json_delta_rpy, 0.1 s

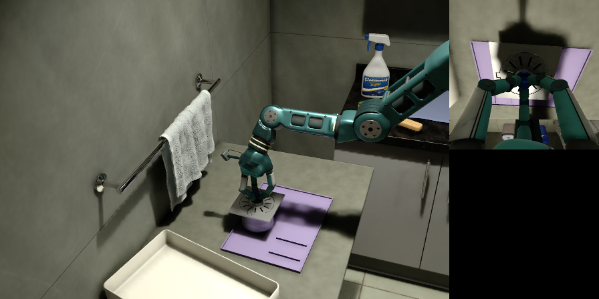R 574 148 114, 1 0 -100, -34 -94 0, 13, tips 0 -15 151, 13 8 152, -12 7 152. Camera -1 1139 1051, 47 -69 -56, -85 -52 -7

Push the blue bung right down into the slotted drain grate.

{"arm": {"position": {"x": 0.5, "y": -0.2, "z": -1.2}, "grip": 0.00}}
